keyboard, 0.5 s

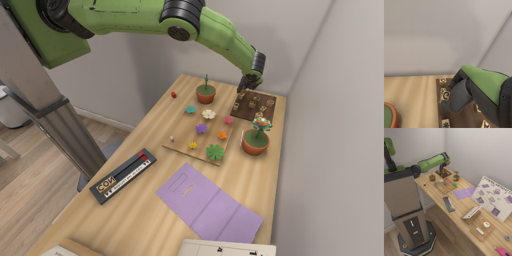R 222 482 673, -26 93 25, 78 5 62, 12, tips 15 27 124, 15 64 126, 7 44 65, -10 42 58. Base. Camera 565, 0 74 67, 100 1 0

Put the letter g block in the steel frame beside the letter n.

> a10 r37 w21 k4 q19 l2 x12
